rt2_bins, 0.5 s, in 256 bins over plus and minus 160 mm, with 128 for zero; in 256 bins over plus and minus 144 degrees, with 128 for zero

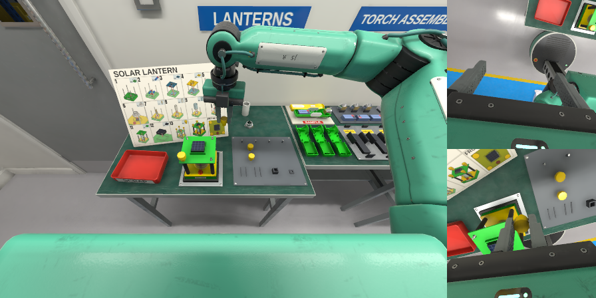R 508 0 188, 0 0 -100, -14 -99 0, 23. L 307 467 565, 0 0 -100, 0 -100 0, 110. Base. Head 0 52. Camera 129 2 513, 62 0 -79, 0 -100 0

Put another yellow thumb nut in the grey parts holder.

0 138 84 77 128 128 80 255 128 128 128 128 128 128 0 128 128 128 128 128
